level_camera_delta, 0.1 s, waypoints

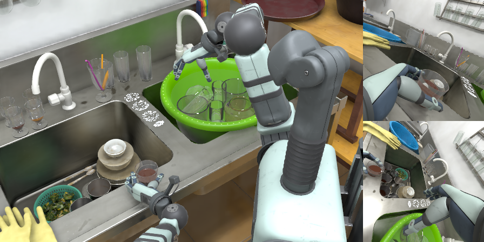R 14 730 1060, 0 100 0, -98 0 18, 81, tips 13 -10 103, 18 89 104, 3 90 105, -11 90 102. L -133 945 858, 4 26 96, 100 0 -4, 77, tips 13 6 104, 17 -81 107, 3 -86 105, -10 -86 102. Camera 1257, -2 65 76, 100 3 0

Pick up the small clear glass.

R500500499500500500500 L500504512498501500493t500495500i500499499m500505500r500505500
